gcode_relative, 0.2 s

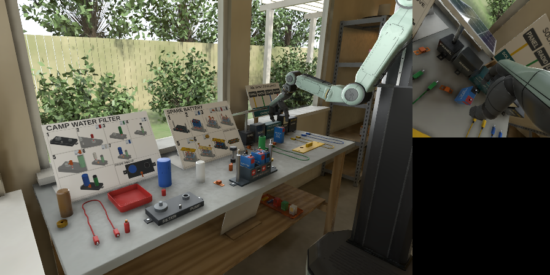R 28 -577 145, -18 16 -97, 4 -98 -17, 48, tips 19 10 149, 19 102 150, 8 53 90, -13 49 79. Base. Camera 1320 307 481, -61 -74 -28, -77 63 -1

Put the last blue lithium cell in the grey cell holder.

G91 G1 X-1.7 Y1.1 Z-18.1 A0.0 B0.0 C0.0 S48.3
